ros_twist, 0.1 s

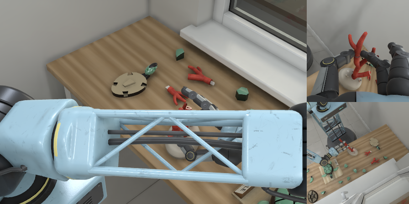R 474 -83 166, -20 97 -12, 72 23 65, 14, tips 0 -21 176, 30 94 177, 0 16 177, -30 94 176. Base. Camera -104 -457 945, 55 45 -71, 64 -77 1

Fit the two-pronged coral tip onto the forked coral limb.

twist: {linear: {x: 0.010, y: -0.002, z: -0.018}, angular: {x: 0.00, y: 0.00, z: 0.00}}
gripper: {position: 0.000}
thumb: {thumb_x: 0.000, thumb_y: 0.000, thumb_z: 0.000}
index: {index_x: 0.000, index_y: 0.000, index_z: 0.000}
middle: {middle_x: 0.000, middle_y: 0.000, middle_z: 0.000}
ring: {ring_x: 0.000, ring_y: 0.000, ring_z: 0.000}
cmd_vel: {linear: {x: 0.000, y: 0.000}, angular: {z: 0.00}}
